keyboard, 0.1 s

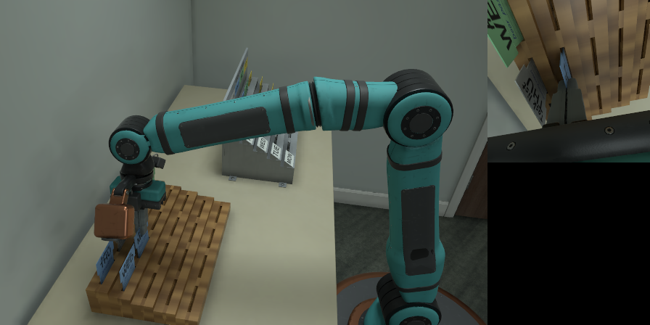R -209 685 697, -1 99 -13, 99 -1 -16, 0. Base. Camera 812, 2 58 82, 100 -4 0

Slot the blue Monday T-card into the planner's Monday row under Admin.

> d5 r15 w7
